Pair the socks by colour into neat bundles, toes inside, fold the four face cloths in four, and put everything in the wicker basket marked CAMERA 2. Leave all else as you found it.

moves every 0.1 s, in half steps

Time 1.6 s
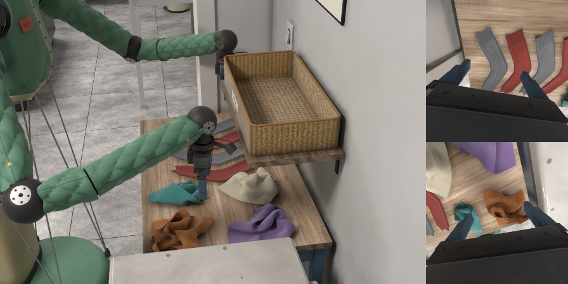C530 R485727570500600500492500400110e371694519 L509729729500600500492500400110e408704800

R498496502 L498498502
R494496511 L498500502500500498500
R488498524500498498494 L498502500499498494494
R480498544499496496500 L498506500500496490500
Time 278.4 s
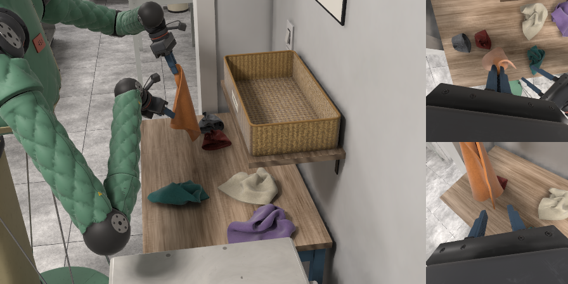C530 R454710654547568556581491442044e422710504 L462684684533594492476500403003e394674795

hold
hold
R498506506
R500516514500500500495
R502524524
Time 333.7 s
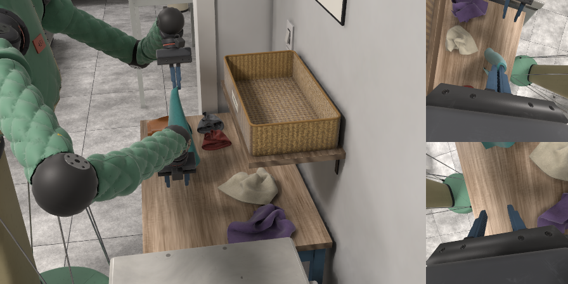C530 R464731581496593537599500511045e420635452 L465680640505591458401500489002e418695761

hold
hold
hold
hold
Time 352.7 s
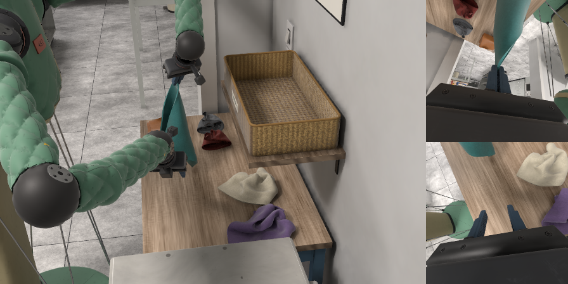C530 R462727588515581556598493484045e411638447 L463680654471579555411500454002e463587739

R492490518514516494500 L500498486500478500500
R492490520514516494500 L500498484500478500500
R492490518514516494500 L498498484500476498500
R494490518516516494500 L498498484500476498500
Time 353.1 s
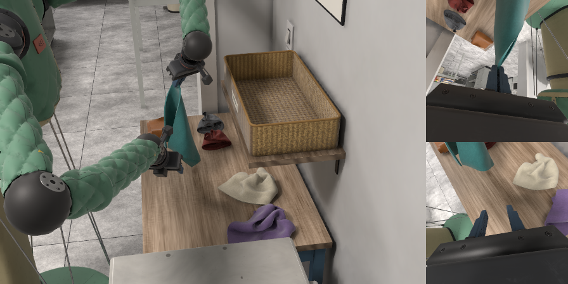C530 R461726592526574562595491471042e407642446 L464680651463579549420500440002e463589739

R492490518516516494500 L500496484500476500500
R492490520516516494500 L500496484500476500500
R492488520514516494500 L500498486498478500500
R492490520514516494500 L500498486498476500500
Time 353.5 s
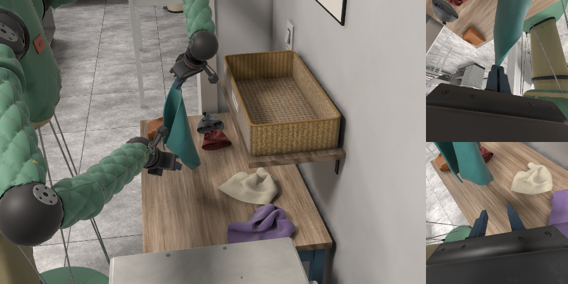C530 R460724595536566566591491459042e403648446 L464680647455579542431500427002e464590739

R492490518514516494500 L500498486500476500500e504506494
R494490518516516494500 L498498484500476500500
R494490518516518494500 L498498482500478500500
R492490518514516494500 L498498484500478500500
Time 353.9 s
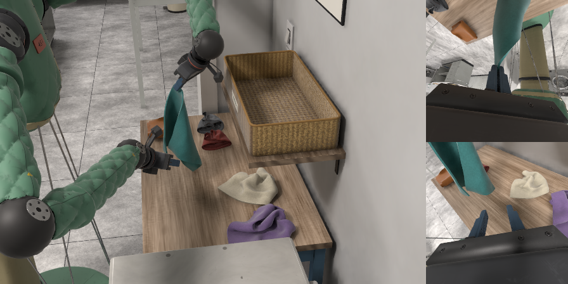C530 R459722599546556568585493448042e397656446 L464680643449579534445500417002e464591739

R492490518514516494500 L500496484500476500500
R494490518514516494500 L500496486498476500500
R494490518514518494500 L500498486498476500500
R492488520516516494500 L500498486500476500500
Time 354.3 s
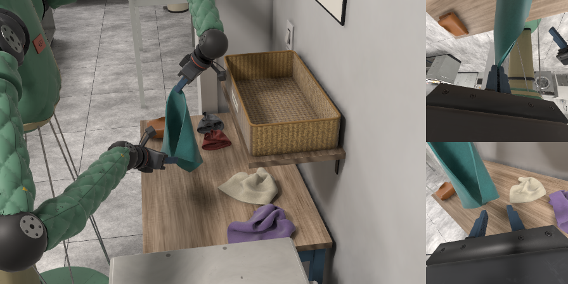C530 R458720602557547567578496437042e391666448 L465680639443579524460500408002e463593741

R492490518516516494500 L500498486500478500500
R492490518514516494500 L500498484500478500500
R492490518514518494500e476554522 L500498484500476500500e502506496
R494490518514518494500 L498498484500476500500
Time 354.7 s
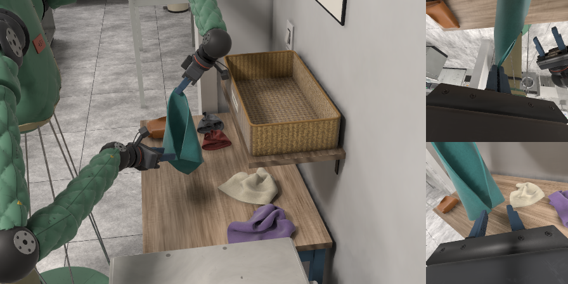C530 R457719606566538565570501428042e384677452 L465680636440579515476500403002e463594741

R494490518514516494500 L500496486500478500500
R494490516512512494500 L500496488498482500500
R494494512508510496500 L498498492498486500500
R496496506504506498500 L498498496
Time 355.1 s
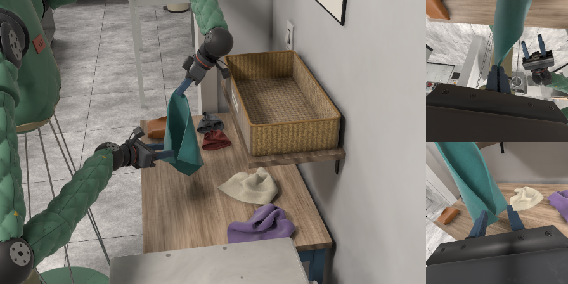C530 R456717609573530561563505422042e378687456 L466680633439579507489500401002e463594743

hold
hold
hold
L496498502
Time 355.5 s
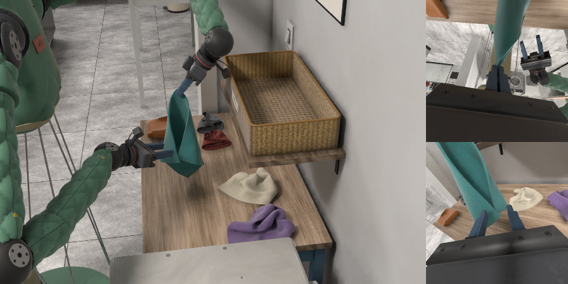C530 R456717609574529561562505422042e378687456 L466680633438579506490500401002e463594743

hold
hold
hold
hold
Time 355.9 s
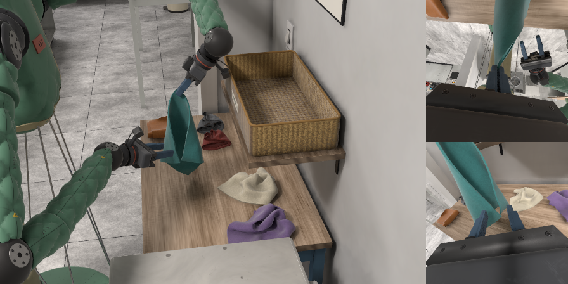C530 R456717609574529561562505422042e378687457 L466680633438579506490500401002e463594743

hold
hold
hold
hold
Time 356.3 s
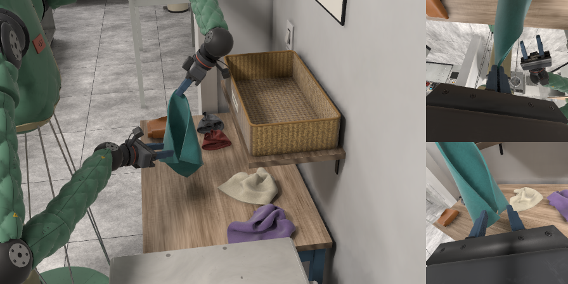C530 R456717609574529561562505422042e378687457 L466680633438579506490500401002e463595743

hold
hold
hold
hold
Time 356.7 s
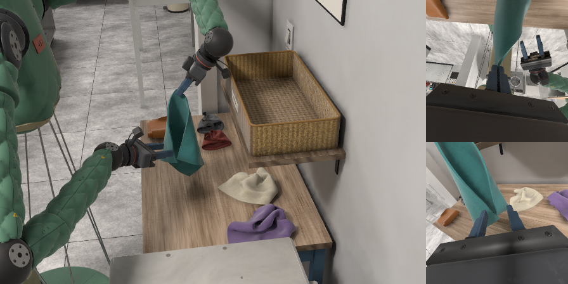C530 R456717609574529561562505422042e378687457 L466680633438579506490500401002e463595743

hold
hold
hold
hold
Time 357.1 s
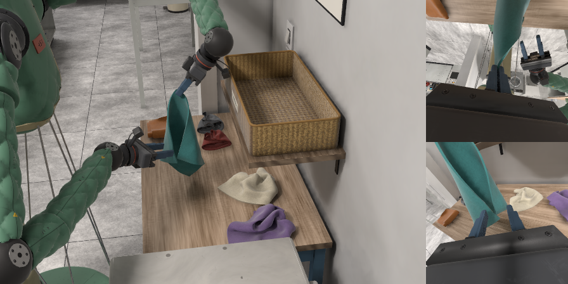C530 R456717609574529561562505422042e378687457 L466680633438579506490500401002e463595743

hold
hold
hold
hold
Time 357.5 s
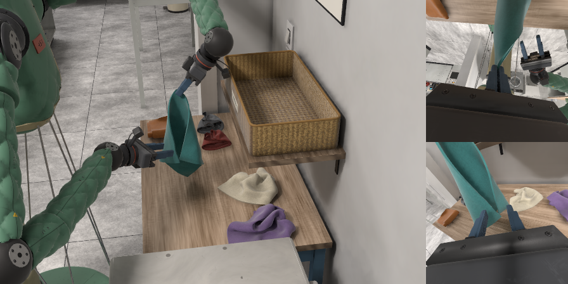C530 R456717609574529561562505422042e378687457 L466680633438579506490500401002e463594743

hold
hold
hold
hold
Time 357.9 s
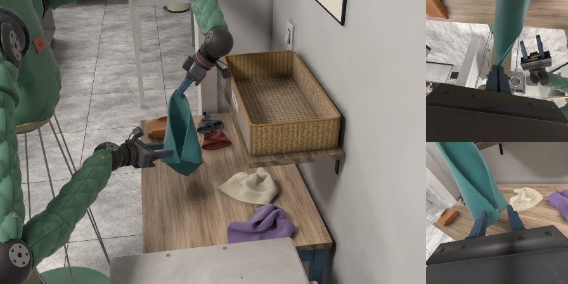C530 R456717609574529561562505422042e378687457 L466680633438579506490500401002e463595743

hold
hold
hold
hold
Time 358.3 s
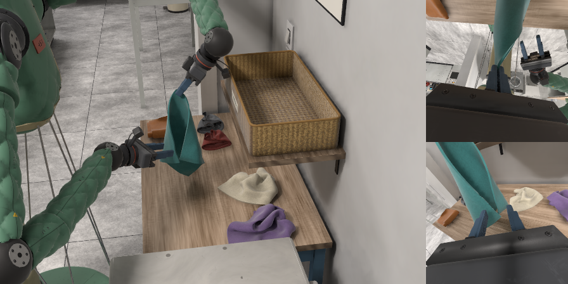C530 R456717609574529561562505422042e378687457 L466680633438579506490500401002e463594743

hold
hold
hold
hold
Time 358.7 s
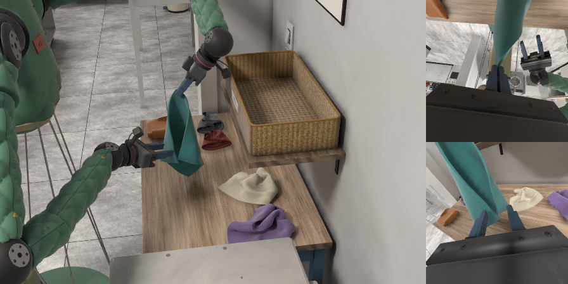C530 R456717609574529561562505422042e378687457 L466680633438579506490500401002e463595743

hold
hold
hold
hold
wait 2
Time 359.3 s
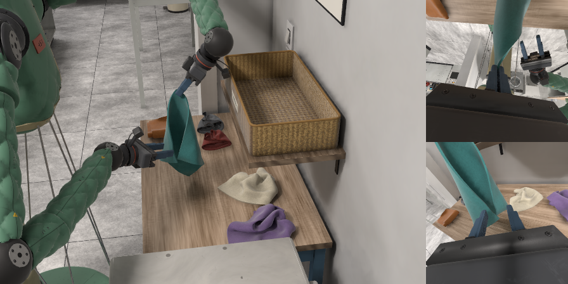C530 R456717609574529561562505422042e378687457 L466680633438579506490500401002e463595743

hold
hold
hold
hold
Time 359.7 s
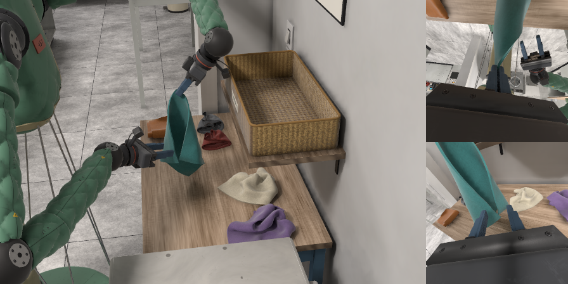C530 R456717609574529561562505422042e378687457 L466680633438579506490500401002e463594743

hold
hold
hold
hold
hold
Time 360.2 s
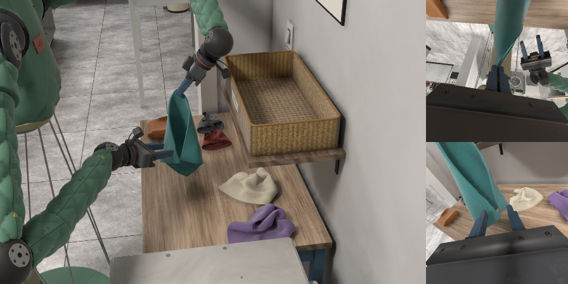C530 R456717609574529561562505422042e378687457 L466680633438579506490500401002e463595743

R508496504
R518496508500498500500
R530496512500494500500
R536494514500494498500
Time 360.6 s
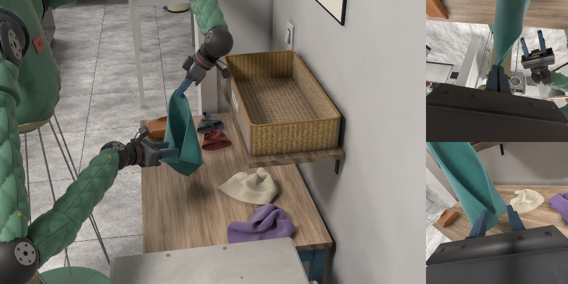C530 R461717610572529562564505423042e381687457 L466680633438579506490500401002e463595743

R534494514500494498500
R530496514500494500500
R528498516
R526500520e538508518
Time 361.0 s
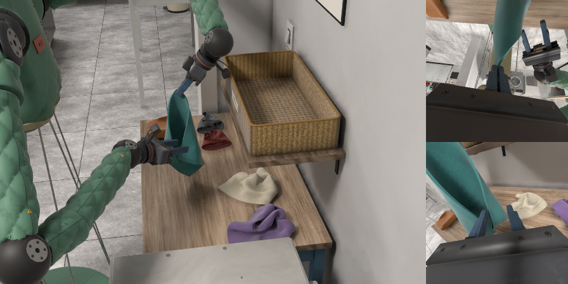C530 R468717613571529565566505425042e387688460 L466680633438579506490500401002e463594743

R524504524
R522504524
R518506524
R516508522
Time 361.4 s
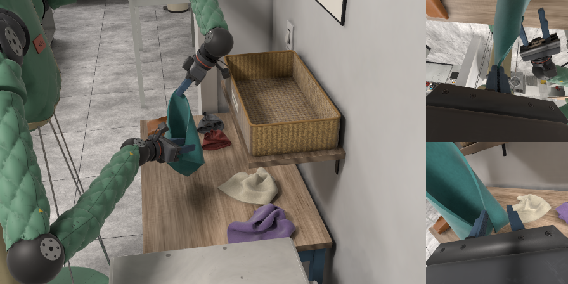C530 R473718618571529565566505425042e392692464 L466680633438579506490500401002e463594743

R510508516
R504510510498500500497
R500512506498502498500
R498512502498506498500
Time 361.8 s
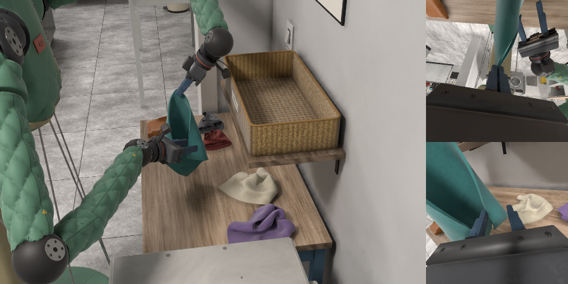C530 R475721620571529564566504425039e393695467 L466680633438579506490500401002e463594743

R496514500
R496518500498506500500
R496522500498506498500
R496522500500506498500
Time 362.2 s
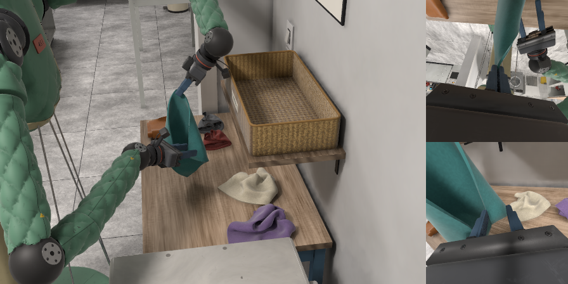C530 R474726620574529560562503422039e390698469 L466680633438579506490500401002e463594743

R496524498500506498500e492516512
R494524496498506500500e494512510
R494518498498504500500e494512510
R494514498498504500500e494510508
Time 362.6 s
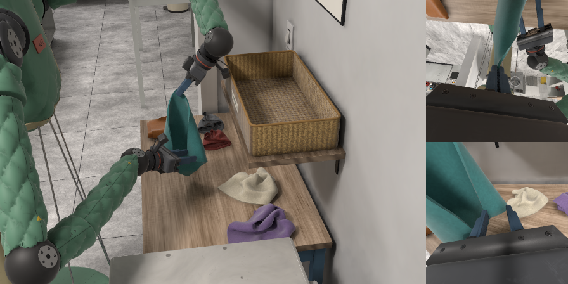C530 R474731619576529557559502420039e387701470 L466680633438579506490500401002e463594743

R496508500e500506506
Re504502504
hold
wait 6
R494496502
